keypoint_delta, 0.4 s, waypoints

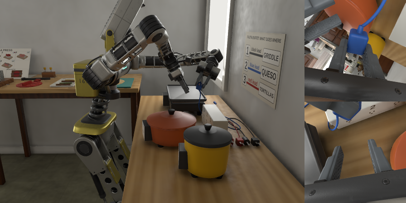R 172 313 1236, 49 87 -7, -13 0 -99, 43. L 239 281 1219, -49 59 -64, 87 38 -31, 27. Base. Camera 504, 0 29 96, 100 1 0

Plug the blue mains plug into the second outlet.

R490497496525486492511493495 L487510461472481503518493481 B500500500
